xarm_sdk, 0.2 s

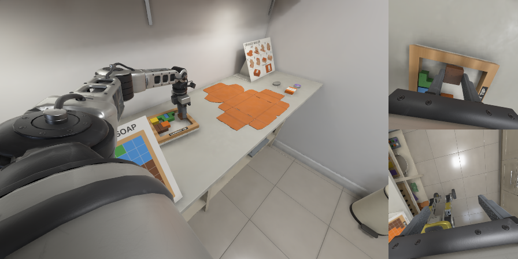R 365 -255 393, 0 0 -100, 0 -100 0, 110. L 451 566 58, 2 -1 -100, -16 -99 1, 38. Base. Head 49 42. Camera 95 63 497, 49 56 -67, 75 -66 0
right.set_servo_cartesian([365.4, -255.4, 392.9, -180.0, 0.0, 0.0])
right.set_gripper_position(850)
left.set_servo_cartesian([451.4, 565.5, 57.6, 179.5, -1.0, -9.2])
left.set_gripper_position(293)
base.move(0.0, 0.0, 0.0)
head.move(48.7, 42.1)

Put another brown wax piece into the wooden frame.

right.set_servo_cartesian([365.3, -255.4, 392.9, -180.0, 0.0, 0.0])
left.set_servo_cartesian([451.9, 565.1, 51.6, 179.5, -1.0, -9.2])
left.set_gripper_position(216)
base.move(-0.3, 0.0, 0.0)
head.move(48.6, 42.1)
